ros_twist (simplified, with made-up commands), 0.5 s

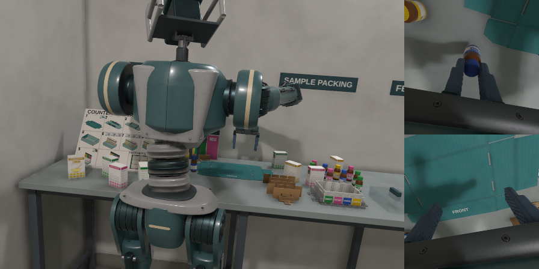R 572 -210 130, 0 1 -100, 11 -99 -1, 98. L 414 18 99, -1 -1 -100, 11 -99 1, 22. Base. Camera -827 -229 482, 96 17 -21, 19 -98 7

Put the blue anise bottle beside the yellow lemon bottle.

right_twist: {linear: {x: 0.000, y: 0.000, z: 0.000}, angular: {x: 0.00, y: 0.00, z: 0.00}}
right_gripper: {position: 0.098}
left_twist: {linear: {x: 0.179, y: 0.143, z: 0.004}, angular: {x: 0.00, y: 0.00, z: 0.00}}
left_gripper: {position: 0.020}
cmd_vel: {linear: {x: 0.000, y: 0.000}, angular: {z: 0.000}}
